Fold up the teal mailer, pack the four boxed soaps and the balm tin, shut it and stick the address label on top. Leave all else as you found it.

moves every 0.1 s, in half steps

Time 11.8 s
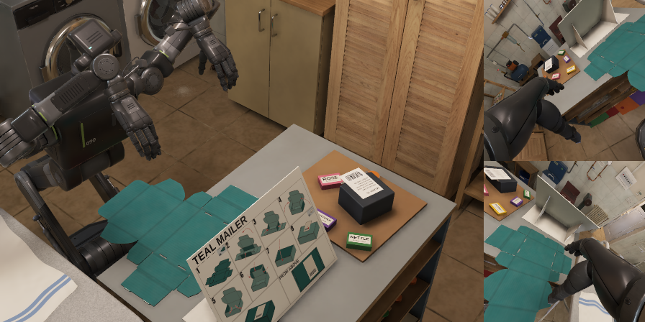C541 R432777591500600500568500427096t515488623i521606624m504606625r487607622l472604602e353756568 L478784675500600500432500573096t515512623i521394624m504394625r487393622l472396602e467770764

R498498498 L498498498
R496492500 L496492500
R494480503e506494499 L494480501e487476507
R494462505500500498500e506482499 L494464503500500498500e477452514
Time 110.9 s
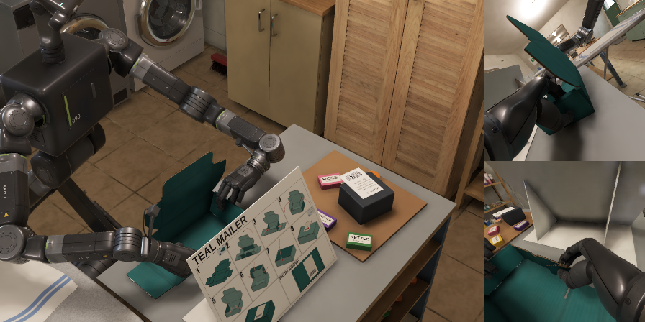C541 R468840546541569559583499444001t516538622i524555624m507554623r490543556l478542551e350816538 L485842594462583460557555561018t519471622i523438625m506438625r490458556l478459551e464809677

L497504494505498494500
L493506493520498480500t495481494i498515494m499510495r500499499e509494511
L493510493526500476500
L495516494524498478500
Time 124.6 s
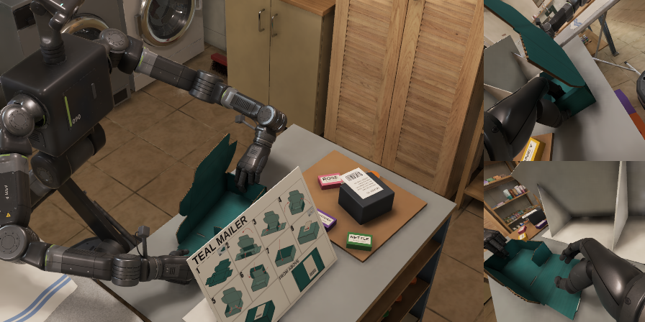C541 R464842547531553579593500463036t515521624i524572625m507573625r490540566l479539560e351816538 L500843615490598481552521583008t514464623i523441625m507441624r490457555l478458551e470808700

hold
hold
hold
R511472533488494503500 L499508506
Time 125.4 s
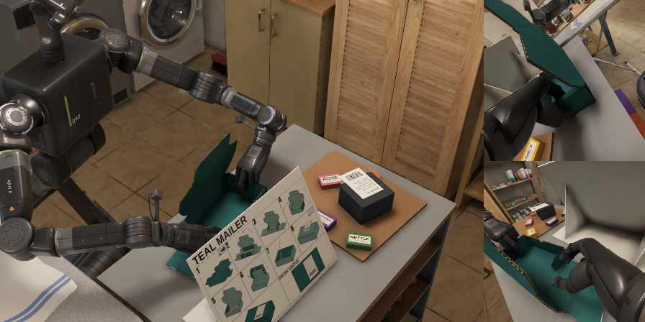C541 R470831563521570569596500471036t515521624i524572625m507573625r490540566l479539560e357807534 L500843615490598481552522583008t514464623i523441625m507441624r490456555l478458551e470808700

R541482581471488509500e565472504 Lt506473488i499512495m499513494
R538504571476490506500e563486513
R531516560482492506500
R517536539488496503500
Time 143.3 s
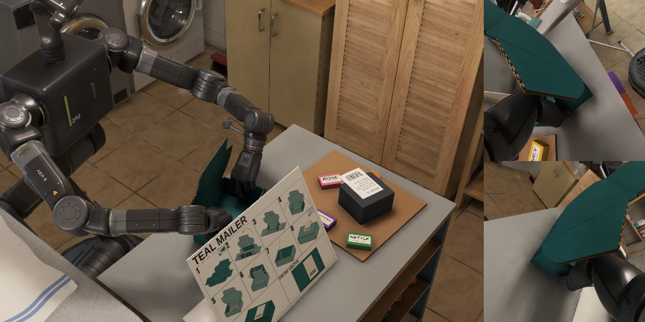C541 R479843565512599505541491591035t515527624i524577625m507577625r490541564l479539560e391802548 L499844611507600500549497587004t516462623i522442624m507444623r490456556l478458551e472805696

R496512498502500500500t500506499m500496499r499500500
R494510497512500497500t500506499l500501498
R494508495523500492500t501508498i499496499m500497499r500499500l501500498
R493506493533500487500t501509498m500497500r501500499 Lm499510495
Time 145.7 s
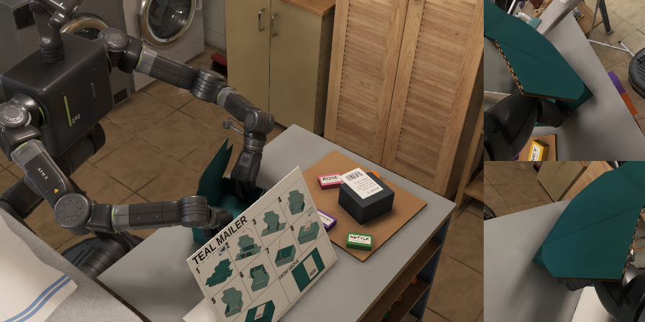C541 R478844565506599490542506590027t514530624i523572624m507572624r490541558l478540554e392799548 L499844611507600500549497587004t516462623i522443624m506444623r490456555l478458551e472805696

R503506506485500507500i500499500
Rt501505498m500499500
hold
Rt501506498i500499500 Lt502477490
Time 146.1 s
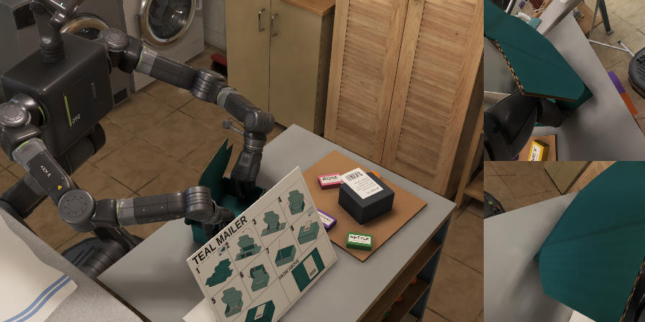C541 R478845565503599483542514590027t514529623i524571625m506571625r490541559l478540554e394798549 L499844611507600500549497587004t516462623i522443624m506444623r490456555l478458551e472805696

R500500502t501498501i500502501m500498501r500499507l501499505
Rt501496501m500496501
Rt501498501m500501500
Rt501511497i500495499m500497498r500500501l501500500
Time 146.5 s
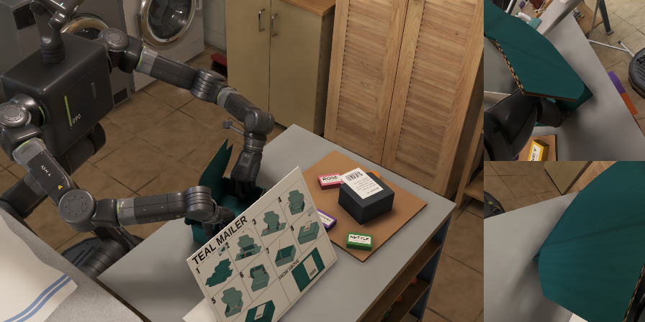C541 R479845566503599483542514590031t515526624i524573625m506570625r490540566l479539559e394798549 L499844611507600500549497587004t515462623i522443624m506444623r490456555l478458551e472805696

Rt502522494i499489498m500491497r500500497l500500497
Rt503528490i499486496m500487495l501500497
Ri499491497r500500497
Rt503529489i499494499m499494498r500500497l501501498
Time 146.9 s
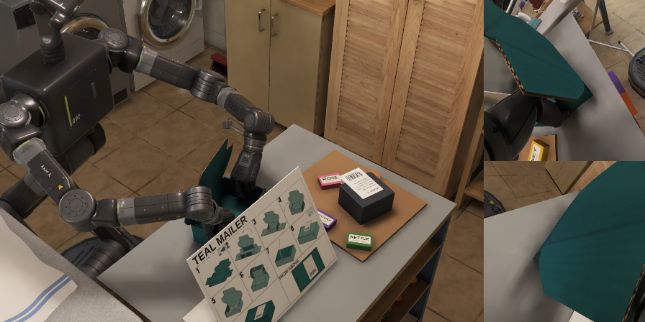C541 R478846565502598483542515590015t515531623i523561622m506560621r490543564l479539556e394798549 L499844611507600500549497587004t515462623i522443624m506444623r490456555l478458551e472805696

Ri500498500m500498500r500500497l500500498
Rm500498501r500500497l500500498
Rr500500497l500500498
Rr500500497l500501498
Rm500498499r500500497l500501498
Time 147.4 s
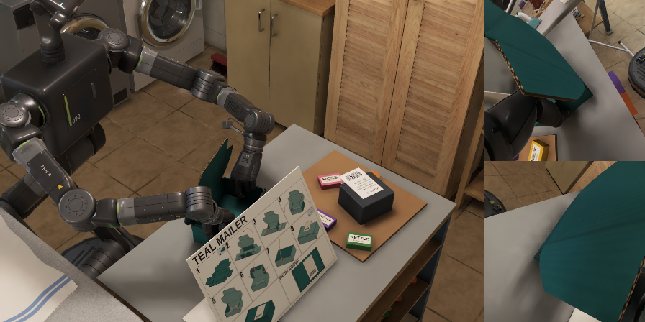C541 R478845565502598482542515590012t515532623i523560623m506559623r490545563l479540553e394798549 L499844611507600500549497587004t515462623i522443624m506445623r490456555l478458551e472805696

Rr500500498
Rr500500498l500501499
Rl500501499
hold
Rl500501499
hold
Rr500499499
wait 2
R500496504514500495500
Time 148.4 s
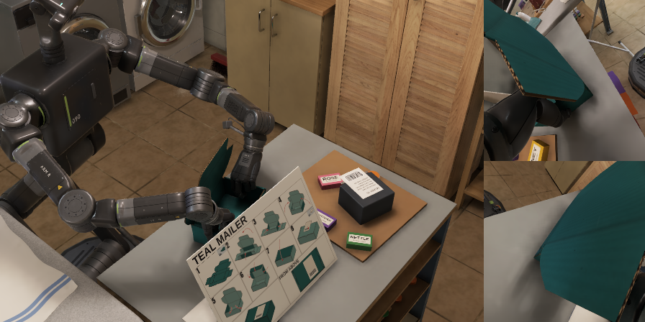C541 R478845565502598483542515590012t515533623i523561623m506560623r489547561l478542551e394798549 L499844611507600500549497587004t515462623i522443624m506445623r490456555l478458551e472805696

R498494500525500490500
R498492498533502485500
R495492494535502485500t503527488
R495494492537502483500i500499500m499499500r500498499
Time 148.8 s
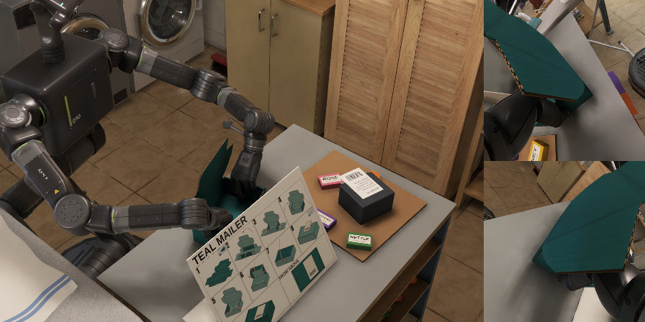C541 R478844565510600500541496591015t515530624i523560623m506560623r489548562l478542551e391801548 L499844612507600500549497587004t515462623i522443624m506444623r490456555l478458551e472805696

R495494490535502485500t502530487
R495494488535504485500t502531487
R495496490537504485500t503533486i499496499m500495498
R498496496537502485500t503527489i499492499m500491497r500499499
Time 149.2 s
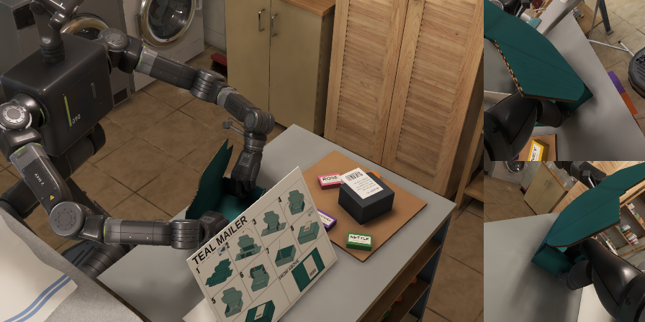C541 R478843564520596521540473587011t515536622i523562624m506562624r489547561l478542551e387806548 L499844612507600500549497587004t515462623i522443624m506445623r490456555l478458551e472805697

R498494496535500485500i499491498m500489496
R498492498533500487500
R496494498531500487500r500499499
R498496500521500490500
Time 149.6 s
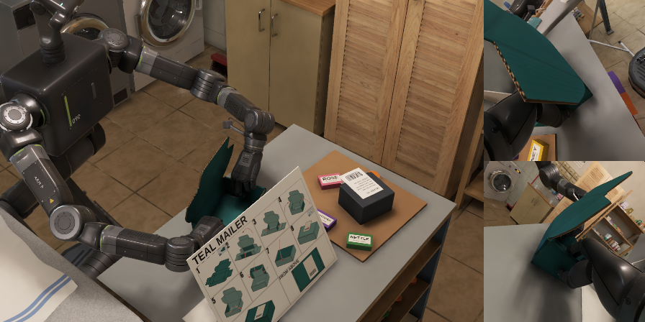C541 R477842563528587540537451579006t515539622i523560624m506560624r489546560l478542551e387810549 L499844612507600500549497587004t515462623i522443624m506445623r490457555l478458551e472805697

Rt503525489i499491497m500489495r500499499
Ri499490497
Rr500499499
hold
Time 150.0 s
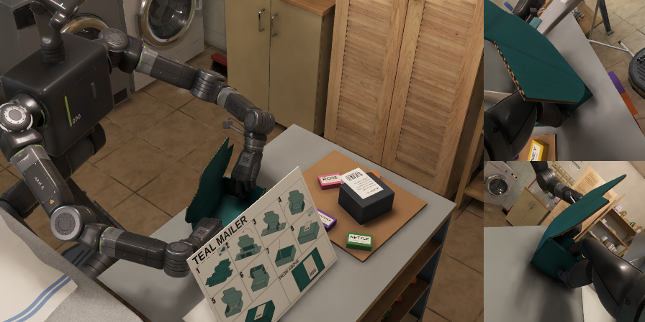C541 R477843563529585543537449577006t515539622i524561624m507560625r489546559l478542551e387810550 L499844612507600500549497587004t515462623i522443624m506445623r490457555l478458551e472805697

R501494506498498502500
R503496508491496507500e510482495
R503498508483494512500t503524489r500499499
R503500510479492512500
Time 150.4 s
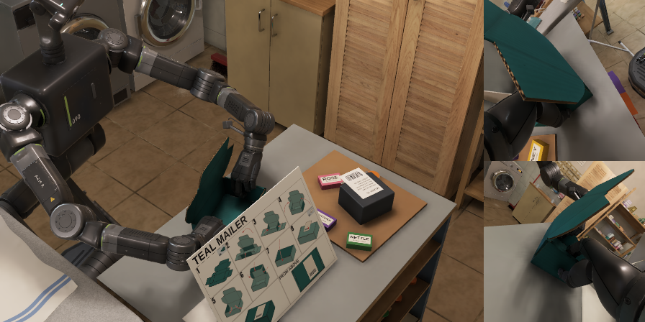C541 R477843563524590536538458582005t515540622i524560624m507560625r489545558l478542551e388808549 L499844612507600500549497587004t515463623i522443624m506445623r490457555l478458551e472805697

R503506512477492516500m498488494r500499499
R505510514476494520500t503524489i498489496m498487494r500499499
R505514514476498522500
R503516514482498520500
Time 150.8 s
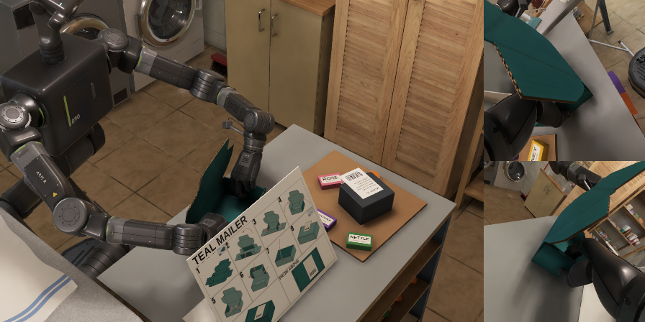C541 R478843563515597522540474588004t515541622i524560624m505560625r490542554l478542550e391803549 L499844612507600500549497587004t515463623i522443624m506445622r490457555l478458551e472805696

R503520512489498515500
hold
Rt504524489i498488496r500501502
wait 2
R501510508 L498510500
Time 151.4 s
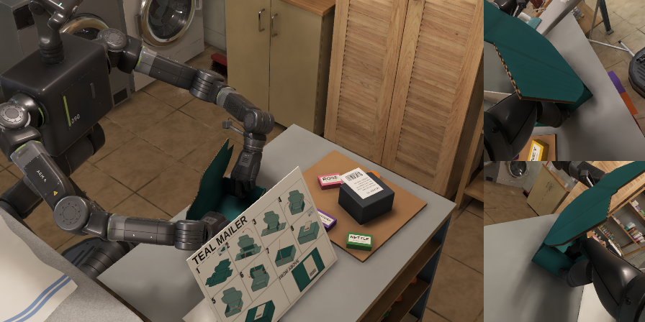C541 R478843563513597519541477588004t515540623i524559625m505559625r490542553l478542550e391802549 L499844612507600500549497587004t515463623i522443624m506445622r490457555l478458551e472805696

R499502510499500510500 L500504500502502502500t503477491i499511495m499510494
R488500521499510508500 L502504502502512502500
R473500536499520506500 L506504505500522502500
R460502546501526506500 L505504506498530500500
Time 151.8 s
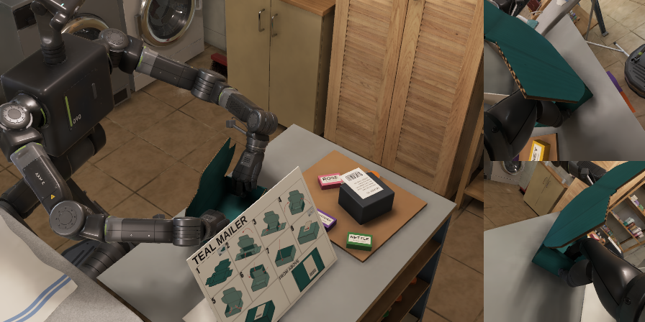C541 R476843565512598518547479585004t514540623i523559625m505559625r490542553l478542550e386805546 L500844612506600501555496583004t516463623i523444624m506446622r490457556l478458551e472803695

R460502548501528506500t504526488i498488495m500486493 L505504506498530500500
R462502547500528504500e438516475 L504504504500532500500i499509496m499508496
R462502547500528504500 L504504504500532500500
R462502547502528504500 L504504502500532500500
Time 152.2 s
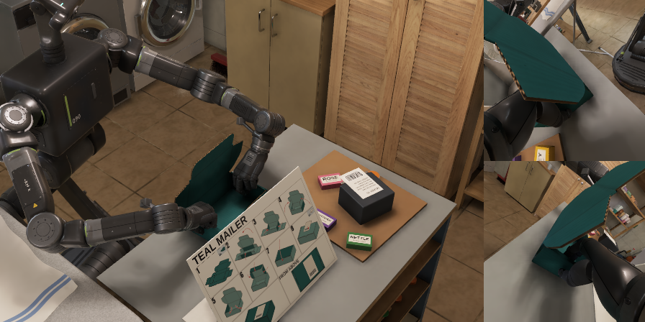C541 R468843573515598515563479574004t514540623i523559625m505559625r490542554l478542550e372809540 L502844614507600499571496570004t516464624i523444623m505446622r490457556l478458551e472800689

R464502545502526504500 L504504504498528502500
R475502532502518504500 L500504502500520502500
L498504500
R497502506
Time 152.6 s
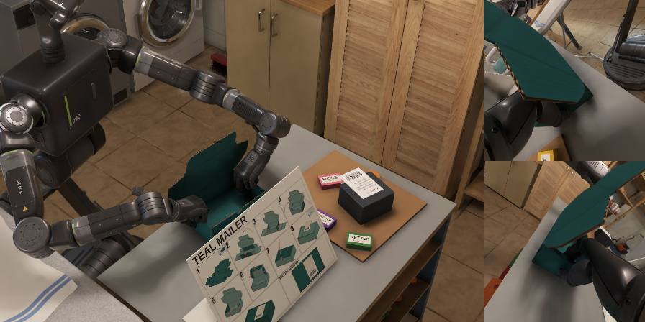C541 R464843578517598513573478565004t514540623i523559625m505559625r490542554l478542551e365811538 L503844614506600498580496560004t516463624i524444623m505446622r490457555l478458551e472798685

hold
hold
R498500504t502513495i499494498m500493497r500500501 Lt501487496i499505498m500504498
Rt500499500i500499500m500499500r500500499 L496502498t500499500i500501500m500501500
Ri500501500m500501500r500501500 Lt500501500i500499500m500499500
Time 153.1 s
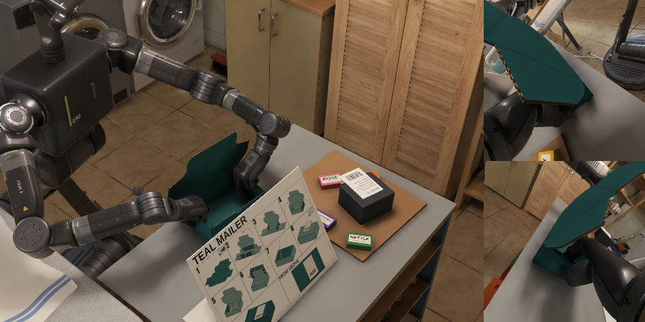C541 R464843579517598513573479565007t514538624i524560625m505560626r490542553l478542550e365811538 L502844614506600498580496560006t516465624i524444624m505445622r490457556l478458551e472798685

R498492502t500499500i500502500m500502500r500501500 L498494500t500501500i500498500m500498500
R498464498t500499500i500502500m500502500r500500501 L502464500t500501499i500497500m500497500
R495430492t500498500i500503500m500503500 L506430503t500501499i500497500m500497500
R490408481502504502500t501489500i500508500m500507499r500500503l500498503 L517410507t499509500i500490501m500489502r500502504l501502502
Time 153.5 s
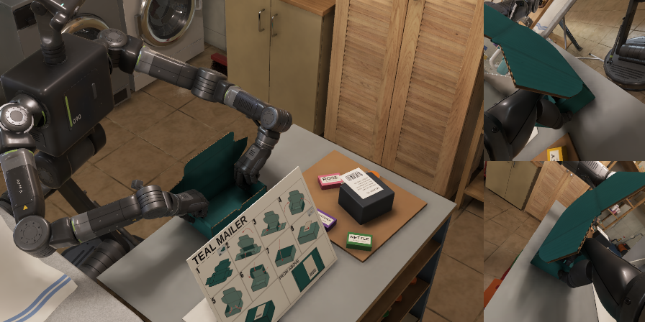C541 R463834578516598514573479565013t514536624i524564625m505565626r490542554l478542551e366808537 L503836614506600498580497560015t516469624i524438624m505440623r490457556l478458551e473795684

R481410468502508502500t501488500i500510500m501508499r500498507 L527412514t499516500i501483501m501483502r500501504l501502503
R471416448504512504500i500508500m501505499l501498506 L542416518t499518500i501476500m501476501r500502507l501501506
R462420433508516505500t500496501r500499503l501500504 L553422528500498500500t500517500i499474498m501473498r500501504l500501505
R458432433511522509500m500496498r500500505l500500502e454462474 L550440544500484502500t500512500i497479497m501479497r500500504
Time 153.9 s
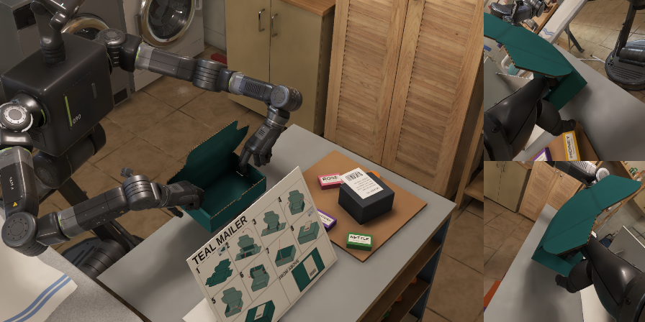C541 R459818569515597518579477557046t514525624i525585626m507586628r490540561l479540557e362801533 L511820616505600497580498561075t515490624i524398622m506401624r490459563l478461558e475784680

R454446438513530511500i499493499m500488497l500500502e448464476 L546460568502468504500m501492498r500500502l500500502
R449460442513538513500i498483499m499476496r500500504 L545476599503450506500i499508503m501503500r500500502
R444468439515542515500i496474500m497467496 L545488621501440508500i499522508m501515502l501500501e517526631
R515498529499490494500t500484500i497496500m498492497l500500501 L479498472494514503500i501521506m500516502r500501501e493494468
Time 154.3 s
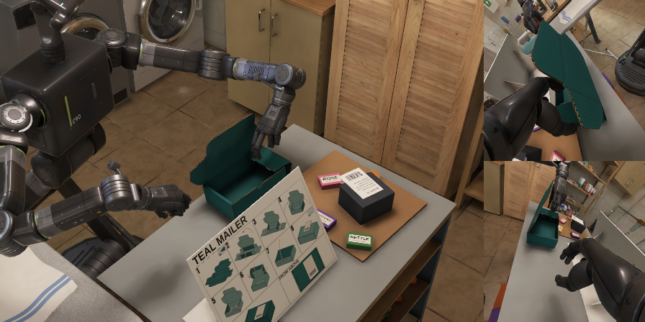C541 R450810559512596524591480536032t514524625i523573625m507569624r490540566l478540558e352795528 L518815633503600500556499583078t515494624i521401623m507401623r490459565l479461559e477785697

Ri500510500m499512500 Li502513503m499512502r500501501
Rm500514501 L467502423i502508502m499508502
Rl501499501 L504504500502500500500
Rm500503501 L494496505
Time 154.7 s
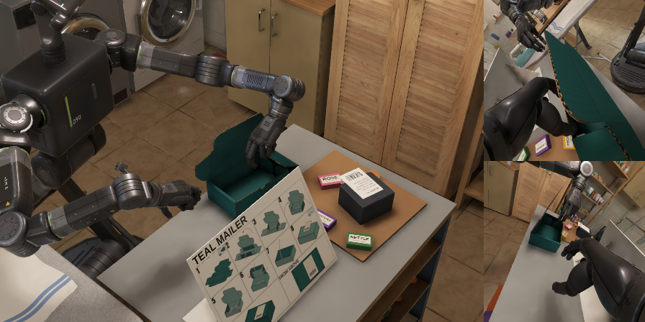C541 R456812565513597522584477549060t514509625i524584625m506584625r490540566l479539560e358797530 L513816619504600499572498569068t515494624i524411626m506411625r490460566l479461559e476782685

R499498514t501506499i500496500m500496500 L497496510498498500500t500495500i500503500m500503500
R521508534496498498500i500495500m500492500 L505496512494494505500t500490500i500508500m500508500
R543520556494494497500t500505500i500495500m500495500 L515496513493488509500t500489500i500511500m500511500
R556524569492492495500t500504500i500495500m500495500 L519494516491486511500t500496500i500504500m500505500
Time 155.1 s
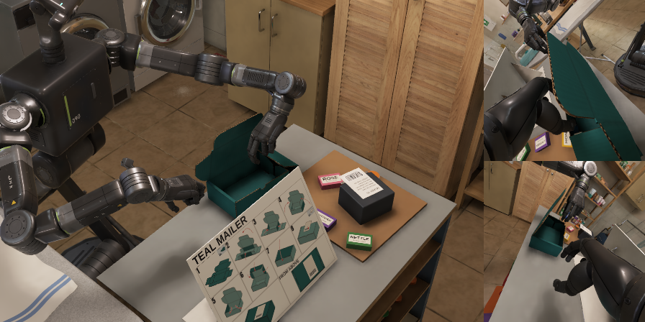C541 R461815573515597519582477552048t515515624i524579625m506578625r491540566l479539560e363798532 L515815622500600495568503573049t515485624i524421626m506421625r490460566l479461559e476783686

R556524571492492495500t500504500i500495500m500496500 L520494520489486511500t500497500i500505500m500505500
R553522574492492495500i500496500m500497500 L518492521489486511500t500497500i500502500m500502500
R550522572492494495500t500507500i500497500m500497500l500500499 L516492521489484511500t501486498i500507499m500506499r500499498l500500498
R550522572490494495500t500501500i500499500m500500501l500501500 L516490519489484511500t500498500i500502500m500501500r500499500l500500501
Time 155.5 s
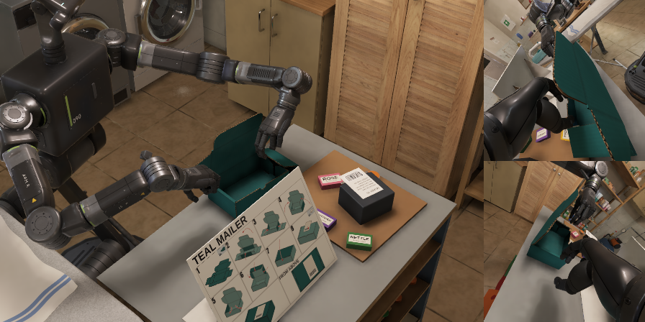C541 R472820586517598515579478557038t515521624i524574625m506574625r491540566l479539559e375801538 L518814625494599487560514579036t516477623i524426625m506425625r490459565l479461558e477783689

R552522570490494495500t500505500i500497500m500497500e563502537 L516494519489486511500t500503501i500499500r500500501l500500501
R554522570492492495500t500498500i500501500m500501500e562502539 L518492519489486511500
R548520564492494495500i500501500 L516494517491486509500i500499500
R528512542l500499500
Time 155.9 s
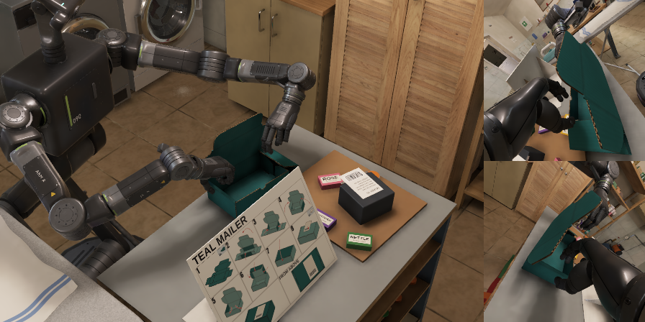C541 R482825600519598509576480562039t515520624i524574625m506574625r491540566l479540560e387802546 L522813628488597479550524583043t515482625i524424625m506424625r490460566l478461560e477784692

R507502515498498496500 L498496504498498502500
hold
L496496498500500500500
hold
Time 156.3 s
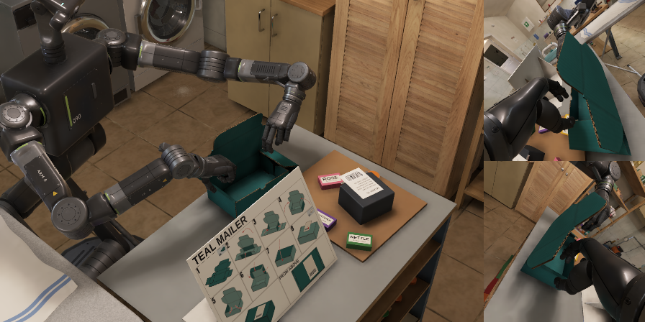C541 R483825600520598509575479563040t515519624i524574625m506575625r491540566l479539560e389802547 L522813628488597479550524583043t515482625i524424625m506424625r490460566l478461560e477784693

hold
hold
R498498500 L494498501
R498498498 L492496501
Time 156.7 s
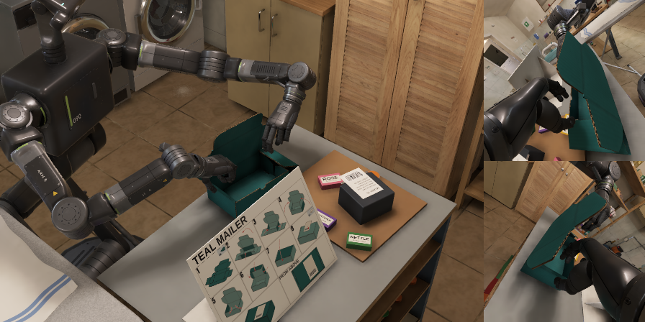C541 R483825600520598509575479563040t515519624i524574625m506575625r491540566l479539560e389802547 L522813628488597479550524583043t515482625i524424625m506424625r490460566l478461560e477784693

hold
hold
hold
R500536502493500511500t500503500i500498500m500497500
R502572504486500521500t500505500i500495500m500495500
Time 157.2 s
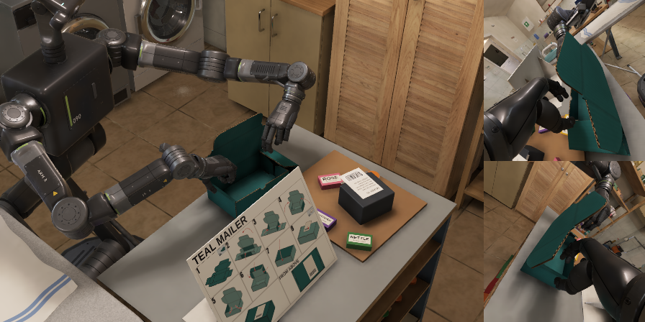C541 R483827600518598508576481563039t515520624i524574625m506574625r491540566l479539560e389802547 L522813628488597479550524583043t515482625i524424625m506424625r490460566l478461560e477785693

R503590506486500519500m500495500
R500574502t500504500i500496500m500495500
R496546500t500503500i500496500m500495500
Rt500503500i500496500m500495500 L494496501
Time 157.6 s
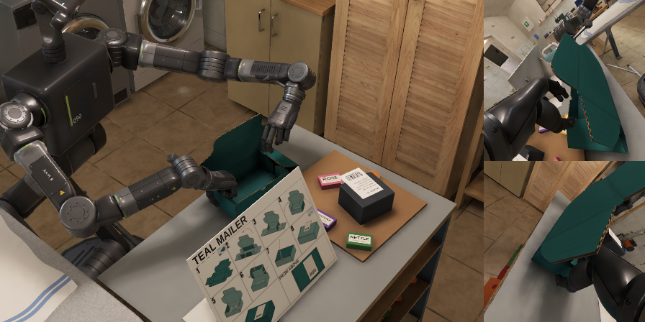C541 R483842601509600502577492564027t515525624i524568625m506567625r491540566l479539560e391806551 L522813628488597479550524583043t515482625i524424625m506424625r490460566l478461560e477785693

Rt500503500i500495500m500495500
Rt500503500i500496500m500495500
R498498500t500504500i500495500m500495500
Rt500504500i500495500m500495500
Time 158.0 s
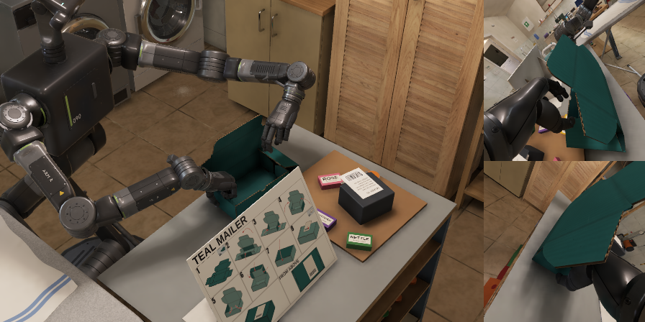C541 R483842601510600501577492564017t515529624i524562625m506561625r491540566l479539560e391806551 L522813629488597479550524583043t515482625i524424625m506424625r490460566l478461560e477785694

Rt500504500i500495500m500495500
Rt500504500i500495500m500494500
Rt499504500i500495500m500499499
Rt499504500i500495500
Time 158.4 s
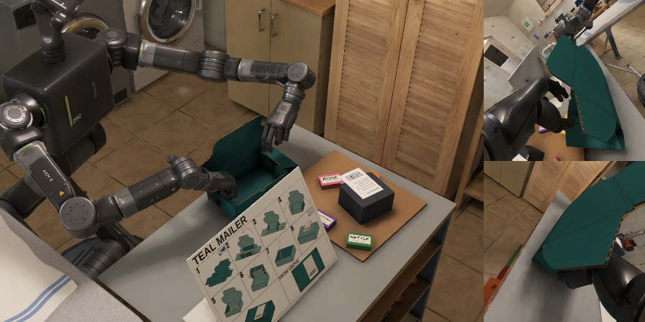C541 R483842601510600502577492564008t515533624i524556626m506556626r491540566l479539560e391806551 L522813629488597479550524583043t515482625i524424625m506424625r490460566l478461560e477785694

Rt500501500i500497500m500498499
Rt501511497i498495498m499493498r500500499l500501499
Rt503522491i497490495m499488495r500500497l501500497
R493498489500496500500t504530486i497486493m499486493l501500497
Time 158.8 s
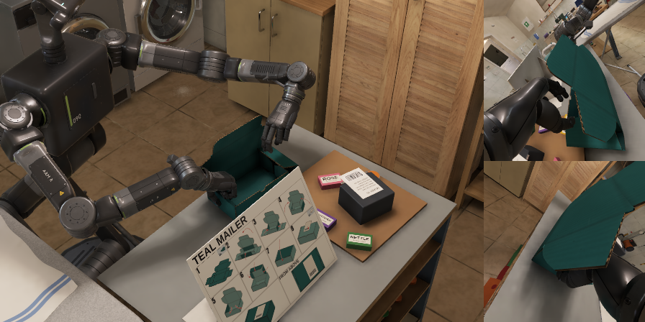C541 R483842601510600502577492564004t515535624i523554625m506554625r491540564l479539558e391806551 L522813629488597479550524583043t515482625i524424625m506424625r490460566l478461560e477785694

R483498467500488500500t504528487r500500497l501500497
R474500450500480500500t503528488i497486494m499486493r499500497l500500497
R469500442502478500500
R471498444502480500500r500500497l500500498
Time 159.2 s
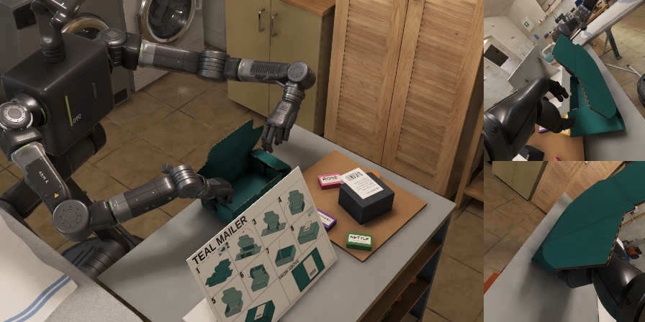C541 R479842593509600503569491572003t516535624i524554625m509554625r490540561l479539555e387806547 L522813629488597479550524583043t515482625i524424625m506424625r490460566l478461560e477785694

R471498444500482500500
R471498446500484500500r500501497l500501498
R469500446500486500500e474490478
R469498446500488500500m496485492
